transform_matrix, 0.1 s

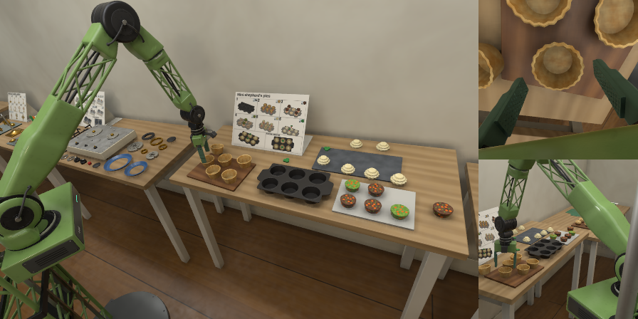R 769 188 77, 0 0 -100, -57 -82 0, 90. Base. Camera 463 -936 822, 32 75 -58, 84 -50 -18
matrix: 0.820 -0.573 -0.001 0.769 -0.573 -0.820 0.001 0.188 -0.002 0.000 -1.000 0.077; gripper: 0.090
base: 0.000 0.000 0.000

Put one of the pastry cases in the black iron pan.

matrix: 0.799 -0.601 -0.001 0.771 -0.601 -0.799 0.001 0.187 -0.002 0.000 -1.000 0.062
